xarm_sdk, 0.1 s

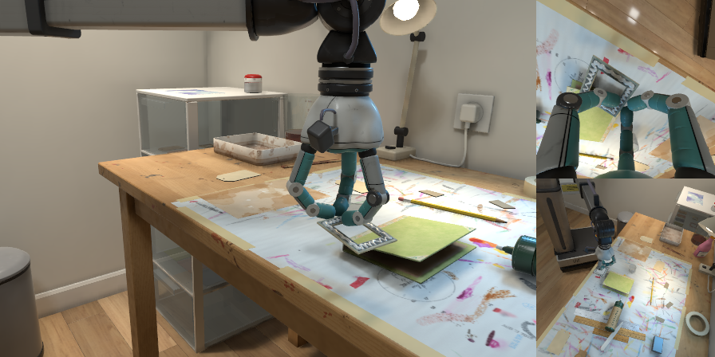R 45 -840 56, -1 -1 -100, 73 68 -1, 10, tips 0 -17 134, 9 7 130, -8 6 131. Camera -435 -808 241, 96 11 -27, 12 -99 2
arm.set_servo_cartesian([45.5, -840.3, 56.5, -179.3, 0.2, 133.2])
arm.set_gripper_position(57)
arm.move_thumb(0.0, -16.9, 133.5)
arm.move_index(9.1, 6.5, 130.4)
arm.move_middle(-8.0, 6.5, 131.0)

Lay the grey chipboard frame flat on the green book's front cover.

arm.set_servo_cartesian([78.9, -875.9, 56.3, -177.8, 0.3, 135.8])
arm.set_gripper_position(0)
arm.move_thumb(0.0, -12.2, 130.7)
arm.move_index(8.9, 5.5, 129.8)
arm.move_middle(-7.3, 4.5, 129.4)
